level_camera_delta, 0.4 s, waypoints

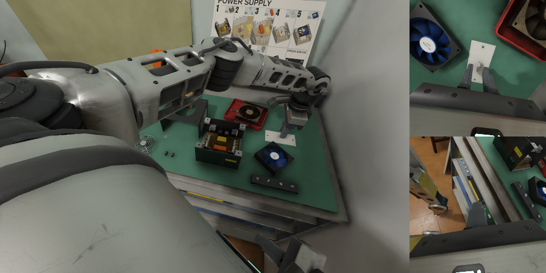R 142 476 53, -43 63 65, 45 -47 76, 0. L 291 454 391, -1 100 -1, 25 1 97, 23. Base. Head 44 51. Camera 505, 0 78 63, 100 0 0

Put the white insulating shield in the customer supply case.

R500500500500500500501 L502503502501500499500 B500500500 E500500
